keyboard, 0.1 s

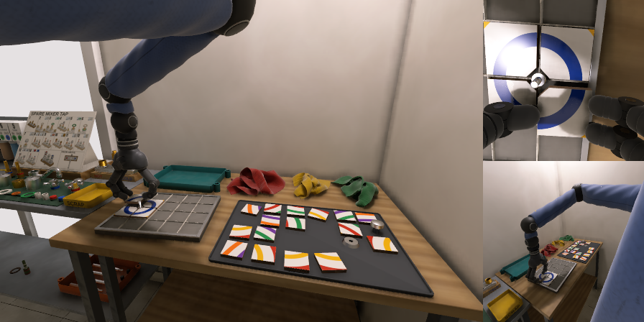R -368 348 710, 0 100 -1, -99 0 14, 46, tips 0 -35 159, 15 33 160, -15 33 160. Base. Camera 390, 0 29 96, 100 1 0

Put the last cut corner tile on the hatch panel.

> x15
